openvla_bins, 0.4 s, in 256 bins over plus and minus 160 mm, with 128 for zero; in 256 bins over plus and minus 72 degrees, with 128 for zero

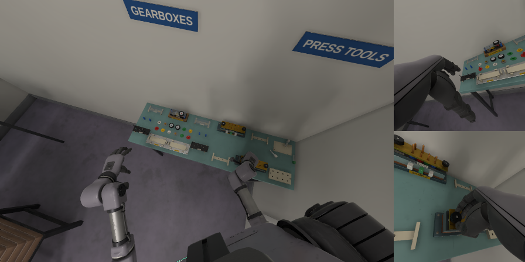R 295 182 844, 0 37 93, 70 -67 26, 13, tips 8 35 122, 22 66 124, 5 60 122, -12 43 56, -28 39 51. L -354 154 693, 1 14 99, 10 98 -14, 96, tips 15 12 123, 26 -105 124, 5 -106 125, -16 -106 122, -40 -102 103. Base. Camera 932, 0 -36 -93

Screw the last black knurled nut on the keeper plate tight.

127 129 129 128 121 111 40 117 102 140 129 143 133 128 135 131 128 128 128 128 128 128 128 128 128 128 128 128 255 128 128 128 128 128 128 128 128 128 128 128 128 128 128 128 128 128 128
